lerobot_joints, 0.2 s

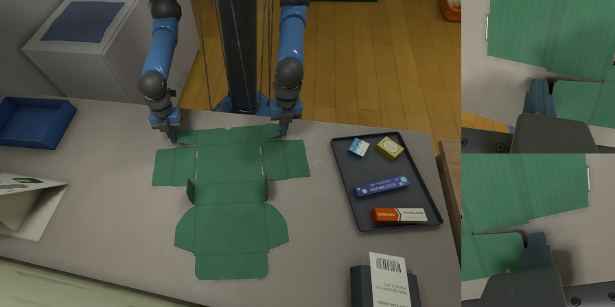R joints -6 1 91 0 -83 -2, 480 -177 17, 17 2 -99, 14 -99 1, 0. L joints -3 -7 100 -2 -83 11, 428 205 17, 17 2 -98, 14 -99 0, 0. Torso joints 757. Base. Camera 911 143 719, -47 -14 -87, -11 99 -9
{"right_j1.pos": -5.5, "right_j2.pos": 1.3, "right_j3.pos": 91.4, "right_j4.pos": 0.1, "right_j5.pos": -82.8, "right_j6.pos": -2.4, "right_grip.pos": 0, "left_j1.pos": -3.0, "left_j2.pos": -7.2, "left_j3.pos": 100.3, "left_j4.pos": -1.8, "left_j5.pos": -83.2, "left_j6.pos": 10.8, "left_grip.pos": 0, "t1.pos": 757.2, "forward.pos": 0.0, "left.pos": 0.0, "turn_left.pos": 0.0}

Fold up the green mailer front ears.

{"right_j1.pos": -6.1, "right_j2.pos": 1.0, "right_j3.pos": 93.1, "right_j4.pos": 1.8, "right_j5.pos": -84.1, "right_j6.pos": -1.7, "right_grip.pos": 0, "left_j1.pos": -3.6, "left_j2.pos": -7.1, "left_j3.pos": 101.7, "left_j4.pos": -0.2, "left_j5.pos": -84.7, "left_j6.pos": 11.6, "left_grip.pos": 0, "t1.pos": 757.2, "forward.pos": 0.1, "left.pos": 0.0, "turn_left.pos": 0.0}
